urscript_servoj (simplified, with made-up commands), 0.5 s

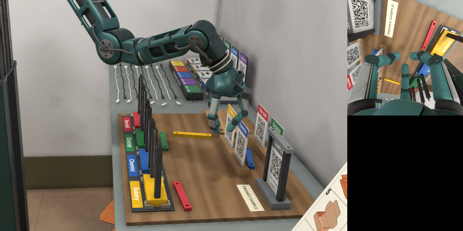R joints 40 34 78 17 -75 155, 514 -323 196, 0 0 -100, -97 24 0, 26, tips 0 -22 151, 18 10 151, -18 10 151. Torso joints 791. Base. Camera 202 -1348 633, 16 92 -36, 99 -16 5
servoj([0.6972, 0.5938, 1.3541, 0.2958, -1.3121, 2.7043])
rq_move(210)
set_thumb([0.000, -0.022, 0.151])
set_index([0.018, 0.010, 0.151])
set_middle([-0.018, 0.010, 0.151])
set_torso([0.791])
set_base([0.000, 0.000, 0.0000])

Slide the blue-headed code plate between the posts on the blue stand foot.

servoj([0.4677, 0.6625, 1.2070, 0.2797, -1.2274, 2.7097])
rq_move(206)
set_thumb([0.000, -0.023, 0.153])
set_index([0.020, 0.011, 0.152])
set_middle([-0.020, 0.011, 0.152])
set_base([0.000, 0.000, 0.0001])
